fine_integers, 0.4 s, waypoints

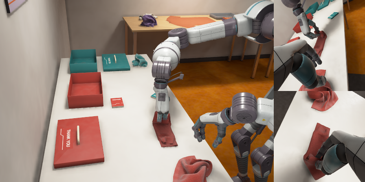R 750 -12 68, -19 -41 -89, 38 81 -45, 3, tips 22 48 152, 30 70 154, 6 72 153. L 678 286 116, 1 0 -100, -40 92 0, 41, tips 22 -27 153, 29 -89 155, 6 -89 154. Base. Camera 1248 976 789, -30 -83 -47, -94 33 2
75027,-1240,6785,-6434,-28933,6844,271,2197,4791,15151,2954,7022,15396,595,7181,15326,67845,28618,11647,-6353,30709,-42,4112,2183,-2708,15349,2945,-8855,15492,595,-8865,15438,0,0,0

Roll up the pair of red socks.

75428,315,5695,-4551,-28942,8649,0,2205,5529,14981,2954,6424,15192,595,7034,15276,67836,28617,11654,-6353,30707,-61,4082,2161,-2661,15345,2948,-8849,15495,592,-8859,15442,7,-19,-1
